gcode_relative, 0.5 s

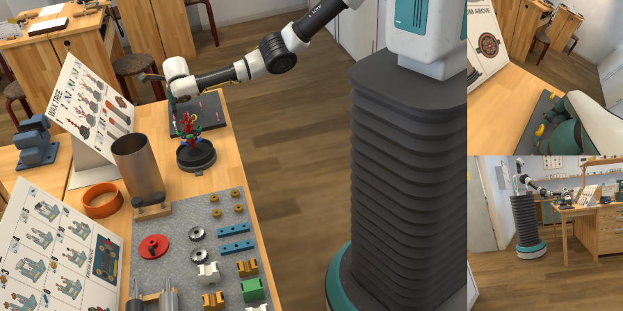R 452 -650 890, 16 -7 -98, -41 -91 0, 8, tips 15 30 125, 16 62 126, 7 44 70, -10 40 63, -21 39 57. Base. Camera 870 633 1657, -34 -72 -60, -83 53 -16

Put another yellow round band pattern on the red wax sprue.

G91 G1 X-0.9 Y1.5 Z14.1 A0.0 B0.0 C0.0 S0.0
M100 (ring) -1.0 1.0 -0.4
M100 (little) -0.4 -0.2 -0.9
